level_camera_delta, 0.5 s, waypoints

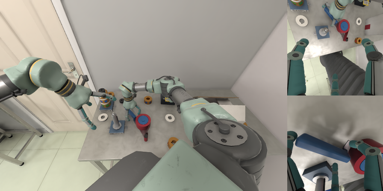R -87 670 499, 9 99 -11, 62 -14 -77, 118, tips 0 -101 134, 43 25 147, -44 26 147. L -202 383 314, 37 91 18, 82 -41 40, 142, tips 0 82 147, 71 -41 147, -71 -41 147. Base. Head -41 43. Camera 1483, 0 69 73, 100 0 0

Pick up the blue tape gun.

R500500500500500500489t500500500i492496500m508496500 L500500500500500500500 B500500500
